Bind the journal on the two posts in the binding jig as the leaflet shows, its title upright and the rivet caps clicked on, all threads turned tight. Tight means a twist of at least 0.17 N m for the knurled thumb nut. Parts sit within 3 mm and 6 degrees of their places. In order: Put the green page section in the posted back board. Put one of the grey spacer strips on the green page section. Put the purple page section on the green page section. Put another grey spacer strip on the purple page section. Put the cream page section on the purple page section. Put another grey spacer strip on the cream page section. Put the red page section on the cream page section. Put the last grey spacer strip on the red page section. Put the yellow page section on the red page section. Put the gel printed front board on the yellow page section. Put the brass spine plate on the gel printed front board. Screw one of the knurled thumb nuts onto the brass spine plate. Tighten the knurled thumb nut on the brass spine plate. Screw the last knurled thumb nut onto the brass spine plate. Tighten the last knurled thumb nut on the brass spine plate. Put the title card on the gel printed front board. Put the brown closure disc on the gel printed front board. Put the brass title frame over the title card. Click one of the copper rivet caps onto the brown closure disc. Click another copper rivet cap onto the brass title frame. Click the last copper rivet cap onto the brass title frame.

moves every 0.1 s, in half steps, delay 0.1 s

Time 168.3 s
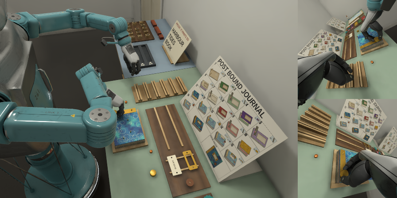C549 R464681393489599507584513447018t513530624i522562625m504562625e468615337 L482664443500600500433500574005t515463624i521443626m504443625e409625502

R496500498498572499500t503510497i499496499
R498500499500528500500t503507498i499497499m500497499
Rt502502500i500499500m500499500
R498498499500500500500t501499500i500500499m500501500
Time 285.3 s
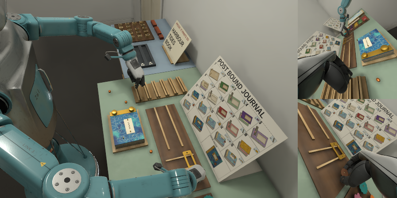C549 R541689317500600500582500557020t515529624i521566625m504562625e456619287 L488669422500600500433500574000t521456580i518452625m506456575e421629489

hold
Rt501506499i500495499m500498499
R500488500
R499472502
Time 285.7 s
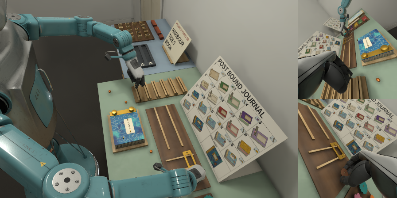C549 R541689317500600500582500557019t515529625i521566625m504562625e456618287 L488669422500600500433500574000t521456580i518452625m506456575e421629489

R496446505e494462484
R487424509
R455436529t501507498 L500500500
R418466556i499495499
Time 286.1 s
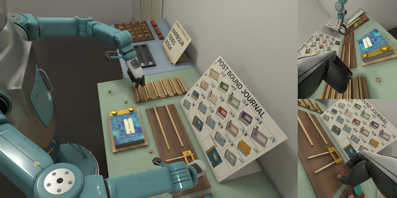C549 R539677319501600499583500556019t515529625i521566625m504561625e453609281 L488669422500600500433500574000t521456580i518452625m506456575e421629489

R394488573t501508498
R388496577i499494499
R385500578
R385502578
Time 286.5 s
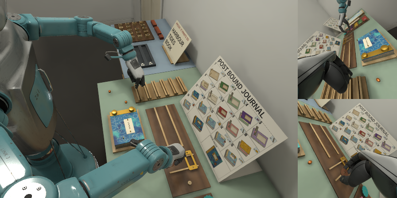C549 R514675335501600499582500557019t515530624i521566626m504562625e445605272 L488669422500600500433500574000t521456580i518452625m506456575e421629489

R385502578e489498490
R386502581e503500504
R386500581e514504513
R388502577e523510522
